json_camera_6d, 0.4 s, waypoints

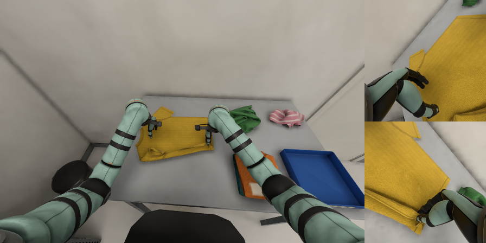R 127 100 669, -2 91 42, 7 -42 91, 0, tips 13 32 105, 18 41 105, 3 40 105. L -143 52 667, -1 81 58, -8 58 -81, 49, tips 11 -9 103, 20 -70 106, 3 -70 106. Base. Camera 605, -1 -65 -76
{"right": {"position": [0.127, 0.100, 0.669], "rotation": [-0.997, -0.052, 0.057, 0.073, -0.417, 0.906], "gripper": 0.000, "thumb": [0.013, 0.032, 0.105], "index": [0.018, 0.041, 0.105], "middle": [0.003, 0.040, 0.105]}, "left": {"position": [-0.143, 0.052, 0.667], "rotation": [0.996, 0.056, -0.062, -0.083, 0.577, -0.812], "gripper": 0.049, "thumb": [0.011, -0.009, 0.103], "index": [0.020, -0.070, 0.106], "middle": [0.003, -0.070, 0.106]}, "base": [0.000, 0.000, 0.000]}

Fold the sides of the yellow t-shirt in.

{"right": {"position": [0.128, 0.100, 0.670], "rotation": [-0.997, -0.052, 0.058, 0.074, -0.424, 0.903], "gripper": 0.001, "thumb": [0.018, 0.067, 0.084], "index": [0.014, 0.018, 0.091], "middle": [0.004, 0.029, 0.097]}, "left": {"position": [-0.143, 0.093, 0.638], "rotation": [0.993, 0.084, -0.087, -0.121, 0.686, -0.717], "gripper": 0.048, "thumb": [0.012, -0.009, 0.104], "index": [0.018, -0.070, 0.106], "middle": [0.003, -0.069, 0.105]}, "base": [0.000, 0.000, 0.000]}
